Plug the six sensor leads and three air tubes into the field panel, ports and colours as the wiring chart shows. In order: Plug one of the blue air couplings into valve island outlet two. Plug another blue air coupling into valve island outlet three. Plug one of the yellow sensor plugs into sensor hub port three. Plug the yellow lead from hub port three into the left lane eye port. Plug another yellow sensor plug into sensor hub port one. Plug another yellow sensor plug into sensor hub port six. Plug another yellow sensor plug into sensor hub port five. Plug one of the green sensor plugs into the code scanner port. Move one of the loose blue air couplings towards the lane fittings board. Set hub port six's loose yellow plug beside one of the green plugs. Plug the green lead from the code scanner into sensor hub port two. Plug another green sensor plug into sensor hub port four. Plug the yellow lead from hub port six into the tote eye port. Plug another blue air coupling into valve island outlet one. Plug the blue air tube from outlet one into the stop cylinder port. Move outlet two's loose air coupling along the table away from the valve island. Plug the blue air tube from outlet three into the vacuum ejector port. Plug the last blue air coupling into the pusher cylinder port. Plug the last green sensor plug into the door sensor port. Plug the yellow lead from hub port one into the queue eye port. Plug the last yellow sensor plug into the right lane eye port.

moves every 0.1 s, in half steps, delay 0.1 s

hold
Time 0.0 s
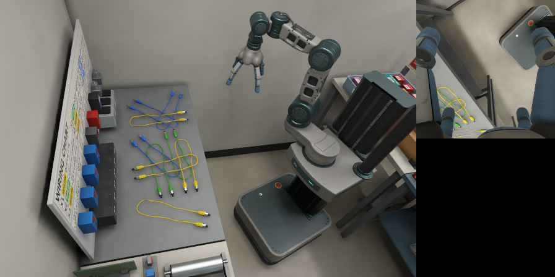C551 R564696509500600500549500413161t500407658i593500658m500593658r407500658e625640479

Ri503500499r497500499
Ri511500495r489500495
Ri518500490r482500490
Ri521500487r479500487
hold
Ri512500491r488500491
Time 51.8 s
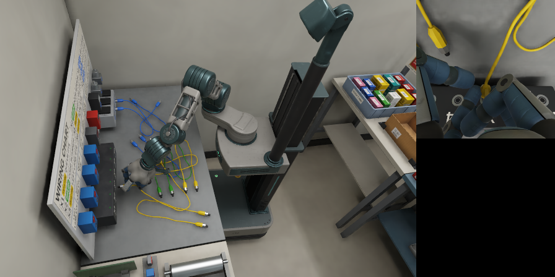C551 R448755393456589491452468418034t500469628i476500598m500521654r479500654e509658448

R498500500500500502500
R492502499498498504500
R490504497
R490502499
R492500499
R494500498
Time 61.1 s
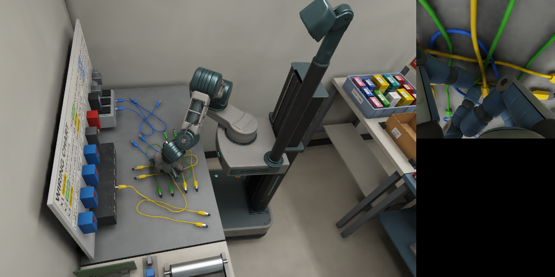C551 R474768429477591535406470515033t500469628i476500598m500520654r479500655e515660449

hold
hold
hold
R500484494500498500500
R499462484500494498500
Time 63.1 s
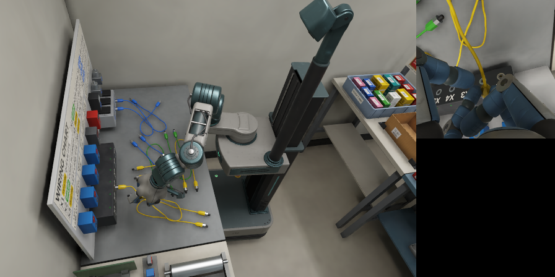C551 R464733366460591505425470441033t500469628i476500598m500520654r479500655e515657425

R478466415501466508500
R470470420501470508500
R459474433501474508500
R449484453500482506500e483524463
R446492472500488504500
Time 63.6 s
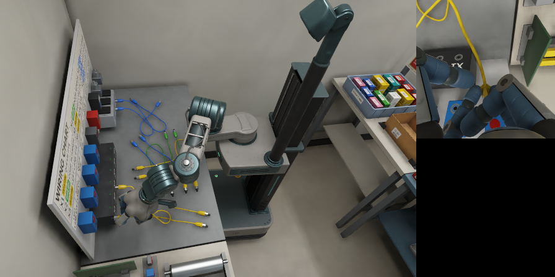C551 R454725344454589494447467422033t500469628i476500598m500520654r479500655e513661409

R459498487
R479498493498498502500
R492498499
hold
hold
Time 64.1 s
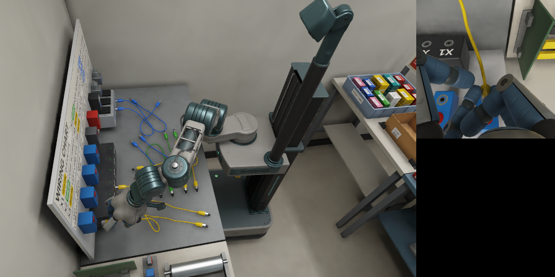C551 R448724342454588492450466420033t500469628i476500598m500520654r479500655e511663406

hold
hold
R498502502500500498500
R498502500502500496500
R494502500
R494500496500500498500
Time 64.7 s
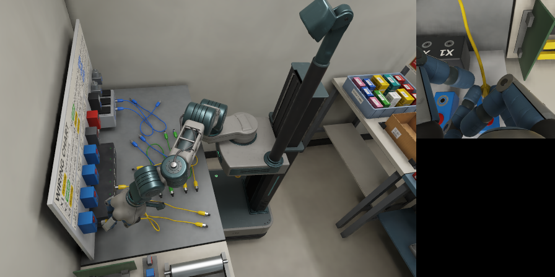C551 R448724343455589493449467420033t500469628i476500598m500520654r479500655e510663406

R494500498
R494500498
R494500498
R494498498
R496498500
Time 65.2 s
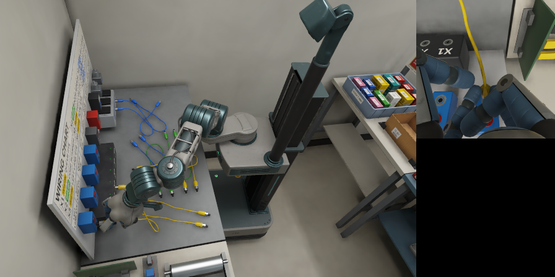C551 R446725342456589493449468420033t500469628i476500598m500520654r479500655e509664405

hold
hold
R492500499500502500500
R488500499
R486502497
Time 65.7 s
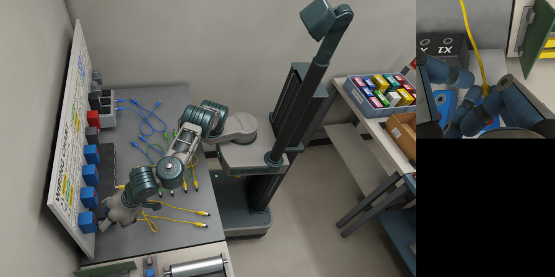C551 R445724342456589493448468421033t500469628i476500598m500520654r479500655e509664404

R486502499
R484502499
R482502499
R480502499500500500500
R480502497
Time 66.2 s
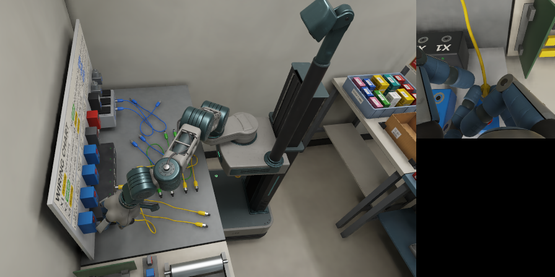C551 R444725341456589493448468421032t500469628i476500598m500520654r479500655e508665403

R482502499
R486502499
R492502501
R498500502
R498500502
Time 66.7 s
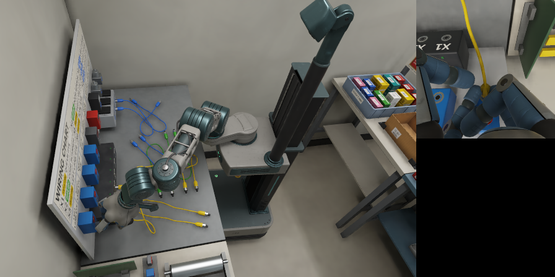C551 R443725341456589493448468421032t500469628i476500598m500520654r479500655e508665403

hold
hold
Rm500505499r495500499
hold
Rm500505499r495500499
Rm500505499r495500499
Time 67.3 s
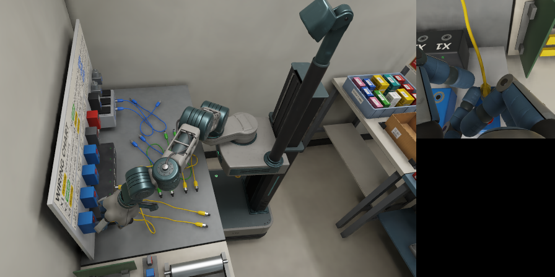C551 R443724341456589493448468421036t500469628i476500598m500524653r475500654e508665403

Rm500505499r493500500
Rm500508501r495500501
Rm500504503r498500502
Rm500499502r501500502
Rm500496502r502500502
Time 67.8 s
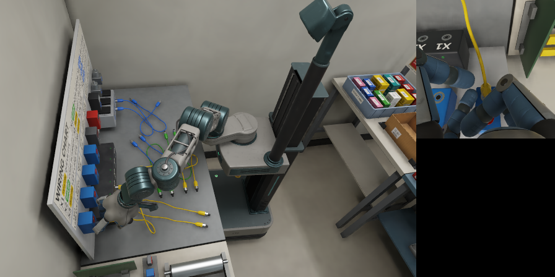C551 R443725341456589493448468421044t500469628i476500598m500531654r469500655e508665403

Rm500498502r500500502
Rm500500502
Rm500502502r500500501
R504498502
R522490504504494498500
R543482509508484495500
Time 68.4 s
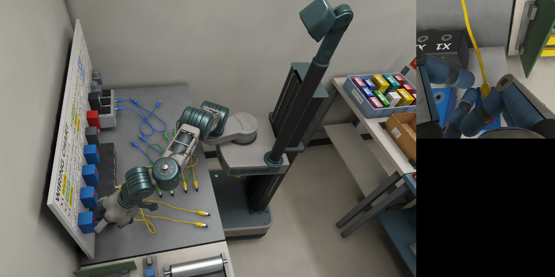C551 R443725342456589493448468421043t500469628i476500598m500530657r469500658e508665403

R561482516514468493500
R568490527519454489500
R566504533523442484500
R564516534525432480500
R561520534523426480500
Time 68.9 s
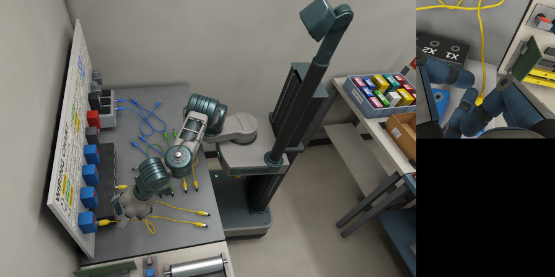C551 R459722347465594493476484404043t500469628i476500598m500531657r470500658e512657413

R561522534521424479500
R559524534517422479500e485496549
R556524532513422479500
R554524532509422479500
R556526530504422478500
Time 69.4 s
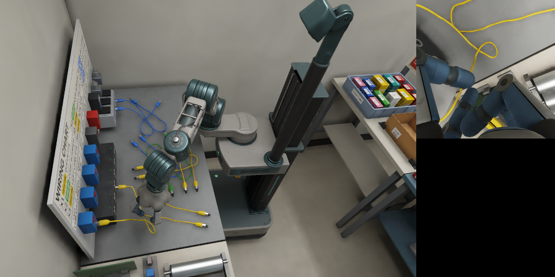C551 R477729356489599493550499414043t500469628i476500598m500531657r470500658e510653428

R554530528502422478500
R552530530498422478500
R550534533494422478500
R546538533490422479500
R544544531488422479500
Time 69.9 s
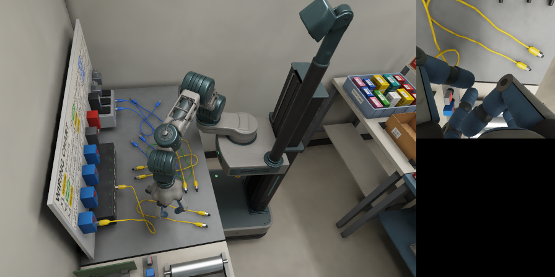C551 R491736363510599493592488463043t500469628i476500598m500531657r470500658e507653433

R546548529485422479500
R548550527481424479500
R548548525479430479500
R546546523479440481500
R541540517481450485500
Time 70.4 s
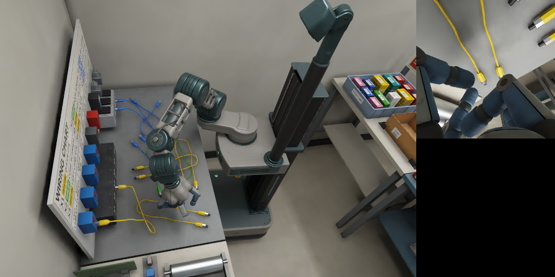C551 R504749371532595494590472533043t500469628i476500598m500531657r470500658e503658435

R529528512485464489500
R515516507491478493500
R504506504496490496500
hold
hold
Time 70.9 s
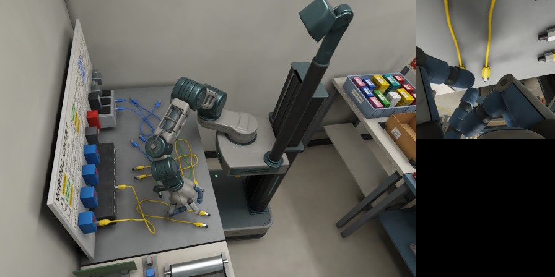C551 R511755374542591495573470562043t500469628i476500598m500531657r470500658e501661434

hold
R506520500500504500500
R514540501500508500500
R516550501500508500500e504524494
R514550501500506500500
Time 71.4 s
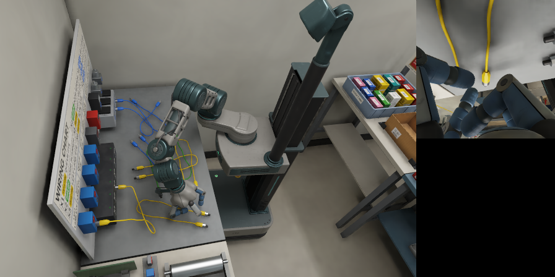C551 R514762374542591493575470558043t500469628i476500598m500531657r470500658e501664434

R510538499
R506524500
R502514500
R502508500
hold
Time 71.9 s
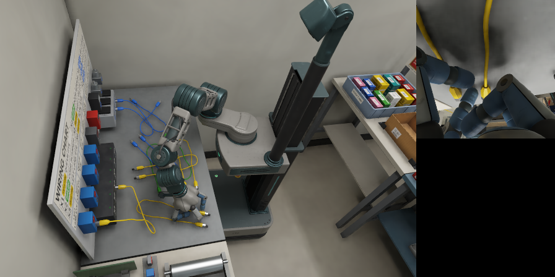C551 R515769374542591493576470557043t500469628i476500598m500531657r470500658e501667432

R500500500
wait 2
R500500500m500495501r505500501
Rm500493500r509500498
Rm500488495r512500495
Rm500488495r512500495
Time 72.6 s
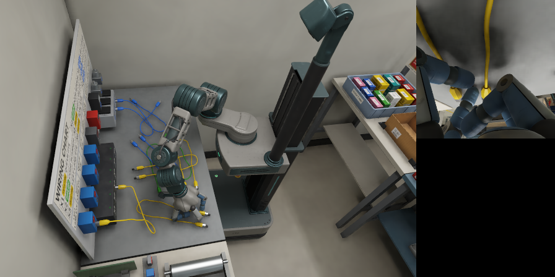C551 R515769374542591492576470558039t500469628i476500598m500527658r473500658e502667432

Rm500488495r512500494
Rm500488494r512500494
hold
hold
hold
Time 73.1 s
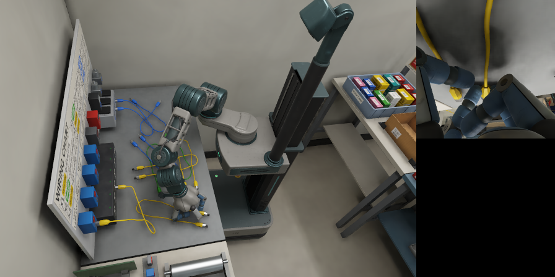C551 R515769374542591492576470557034t500469628i476500598m500521655r479500655e502667432

R498484500500504500500
R494468500502506502500
R492464503506512504500
R490468503508518505500
R488472505510524505500
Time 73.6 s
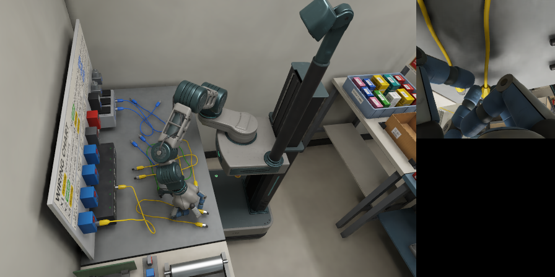C551 R514763374540591492579470553034t500469628i476500598m500521655r479500655e502664434

R486472505511530507500
R482476505513532507500
R482478505513532507500
R478482504511534509500
R478484504511534509500
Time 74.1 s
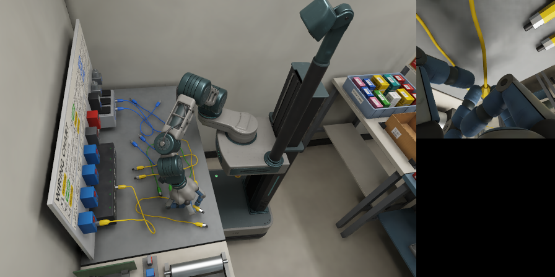C551 R510757375532594492592471526034t500469628i476500598m500521655r479500655e505658438

R476486506511536509500
R476488506509536509500
R476490504509534507500
R476492504507534508500
R476492502507536510500
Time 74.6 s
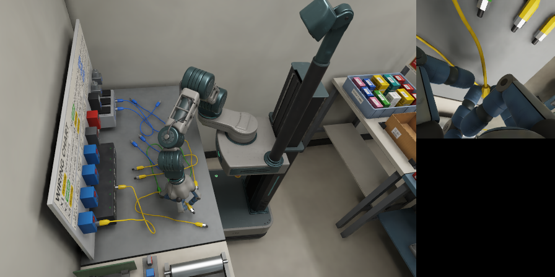C551 R502753377521597491597478488034t500469628i476500598m500521655r479500655e508654442

R478492504507536510500
R478492502505534508500
R476494502505536508500
R476494504505536510500
R478494502503536510500
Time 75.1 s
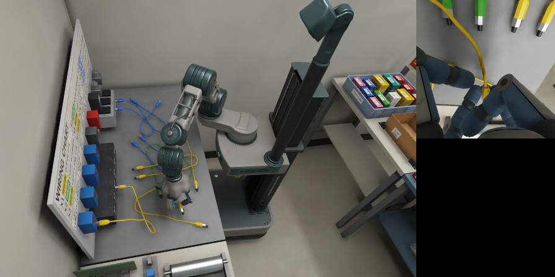C551 R496751377511599491590486458034t500469628i476500598m500521655r479500655e509652443

R476494502503536508500
R476494502503536508500
R476494500501536510500
R478496500499536510500
R478496500499536508500
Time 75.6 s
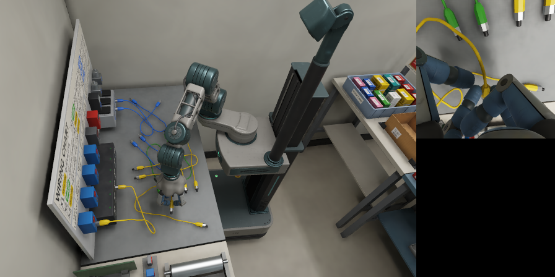C551 R489750377500600491571494430034t500469628i476500598m500521655r479500655e511651443

R478496500499536508500
R478496498499536508500
R478496498497536508500e504506498
R476496498495536508500e504508500
R476498500495534508500
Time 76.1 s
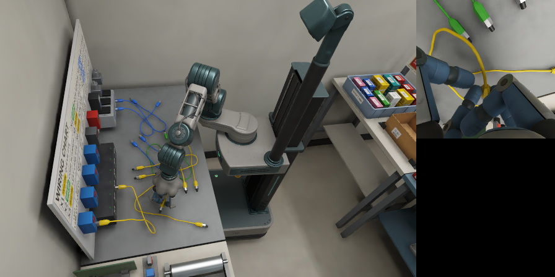C551 R482749377488599491541496409034t500469628i476500598m500521655r479500655e513652443

R476498498495534508500
R476498496495536510500
R476498496493536511500
R476498496493536509500
R476498496493536509500
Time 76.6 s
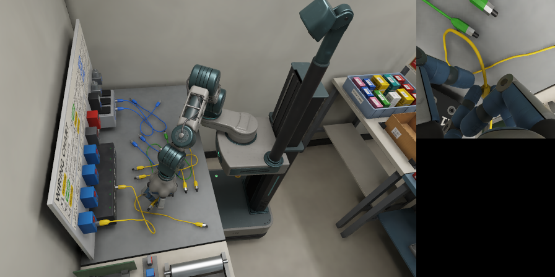C551 R476748376478597491512493401034t500469628i476500598m500521655r479500655e513652442

R476500494491534509500
R475504492489534509500
R475506492489534509500
R475508490489534509500
R475510488489534509500
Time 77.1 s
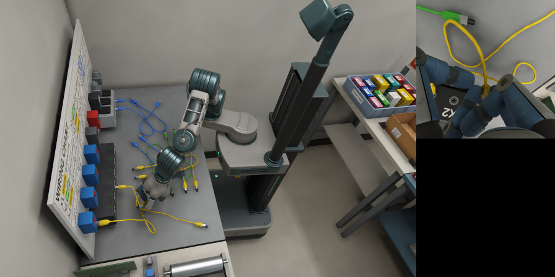C551 R469749374468594491480484403034t500469628i476500598m500521655r479500655e513654438

R475510488489532509500
R475512486488528507500
R475514486490522507500
R471514484492516505500
R467516482494510502500
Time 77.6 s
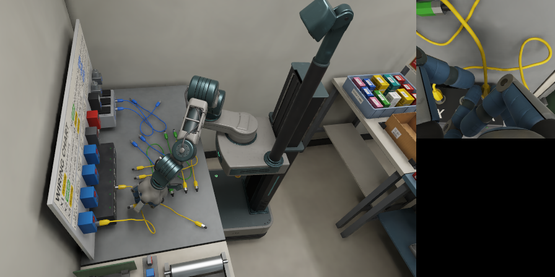C551 R462752371459591491456472415034t500469628i476500598m500521655r479500655e512657433

R463518483
R471514486
R483506491
R494502496
hold
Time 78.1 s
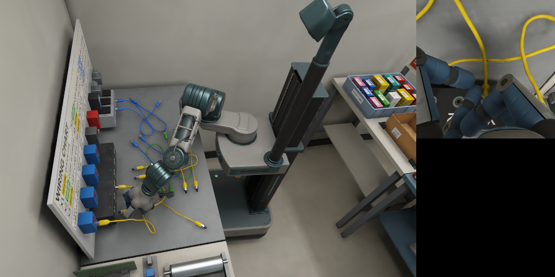C551 R454755367458590491452470417034t500469628i476500598m500521655r479500655e508661428

hold
hold
R496498500500502502500
R492496499
R492498497498500502500
R492500499
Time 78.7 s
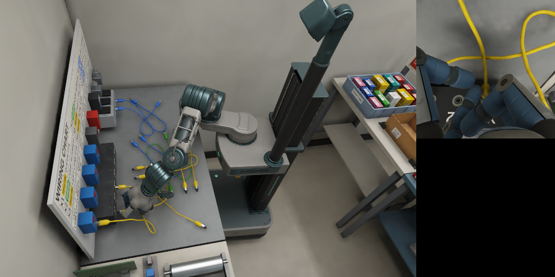C551 R453755366457590491452469418034t500469628i476500598m500521655r479500655e508662427

R492500499
hold
R496500498
hold
hold
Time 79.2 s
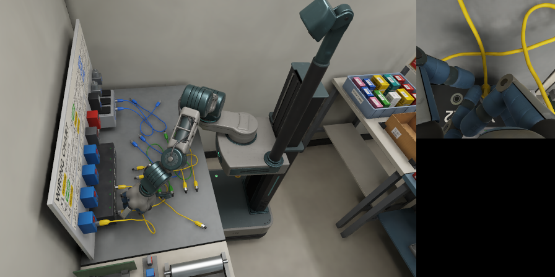C551 R451755366457590491453469418033t500469628i476500598m500521655r480500654e507662427

hold
R494500500
R490500499502502500500
R486500497
R486500497500500500500
R484500499
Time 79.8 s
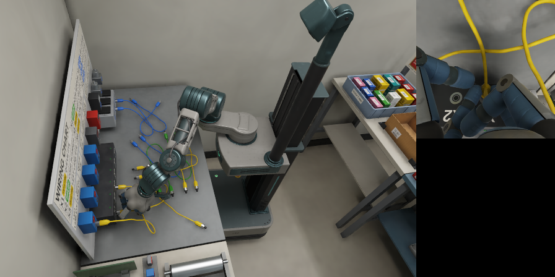C551 R450755365457590492452470418033t500469628i476500598m500521655r480500654e507663426

R482502499
R480502497
R482502497
R484500499
hold
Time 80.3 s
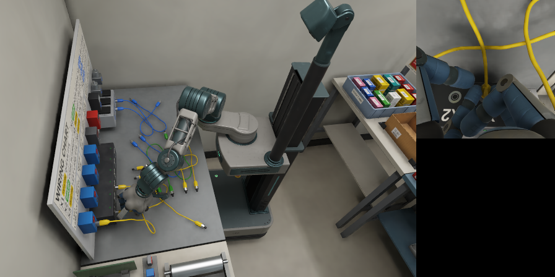C551 R449755365457590492453470417033t500469628i476500598m500521654r480500654e506663425

R492500501
R498500502
R498500502
hold
hold
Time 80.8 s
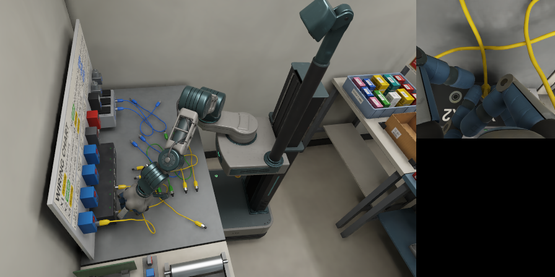C551 R449755365457590491453469418033t500469628i476500598m500521654r480500654e506663426

Rm500505499r495500499
hold
Rm500505499r495500499
Rm500505499r495500499
Rm500505499r493500500
Rm500506501r495500502
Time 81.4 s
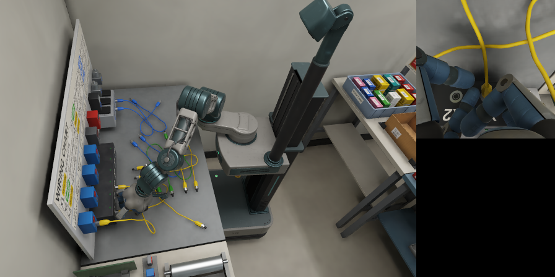C551 R449755366457590491452469418040t500469628i476500598m500528653r473500653e506663426

Rm500502502r499500502
Rm500498502
Rr501500502
Rm500499502r500500502
Rm500501502r499500502
hold
R502496502m500501501
R511484511e509494519
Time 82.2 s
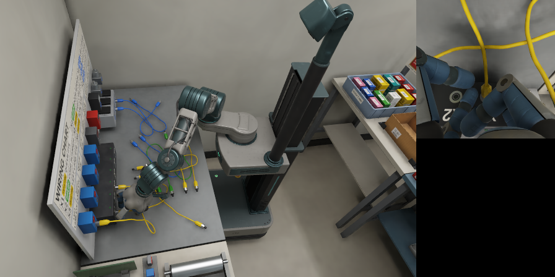C551 R449755365457590491452469418043t500469628i476500598m500530657r470500657e506663426

R521470521500498498500
R542470525500492494500
R562480524499486488500
R578494521497482486500
R588506520497478484500
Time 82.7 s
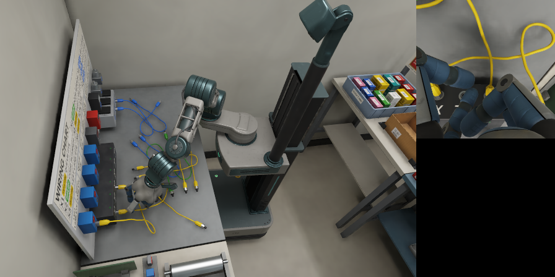C551 R460750371462592487457471415043t500469628i476500598m500531657r470500657e510657435

R594514520497476482500
R595516515495476482500
R593522516495476484500
R587528514495478484500
R571532511495482486500
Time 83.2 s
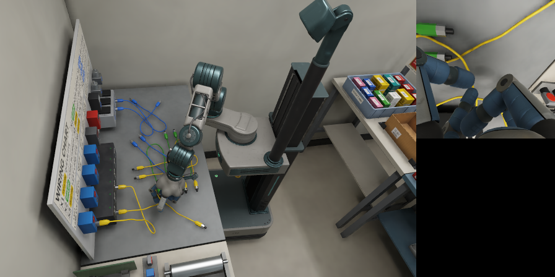C551 R485754375479595477473472408043t500469628i476500598m500531657r470500657e516652446

R553532508497488490500
R532522506
R516512501
R506506502
hold
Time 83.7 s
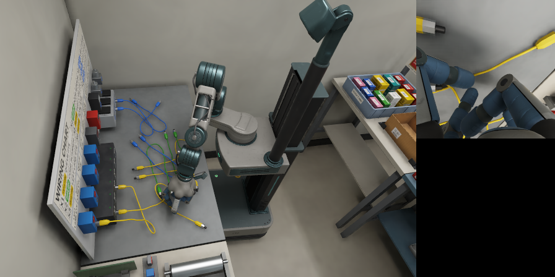C551 R496760377486596474478472407043t500469628i476500598m500531657r470500657e518652447

hold
R498498498498500500500
hold
R500500500
R502504500
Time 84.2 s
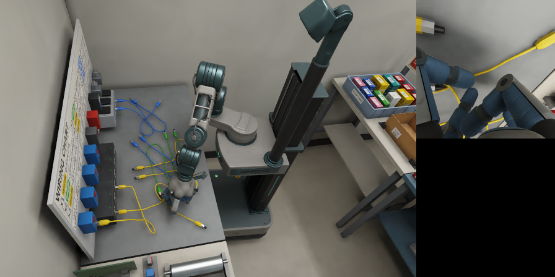C551 R496760377486595473478471407043t500469628i476500598m500531657r470500657e518651447

R502518502
R502532502500498500500
R500532502
R500520500
R497508486
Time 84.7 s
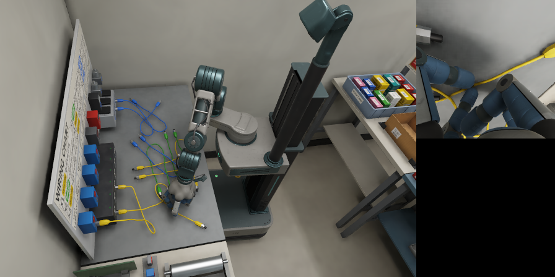C551 R496766377486595473478471407043t500469628i476500598m500531657r470500657e518653444

R492502468e494514478
R489502455e494520474
R490502449
R492502444
R494502442
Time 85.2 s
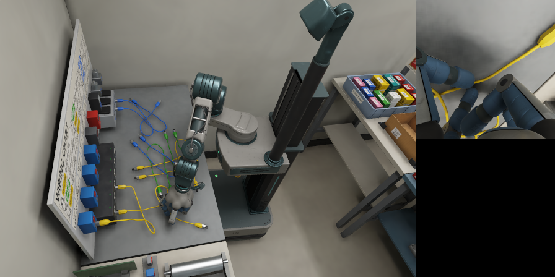C551 R494767367486596474478471407043t500469628i476500598m500531657r470500657e516657438

R498500444
R500498446
R501500450
R501496458
R500478476
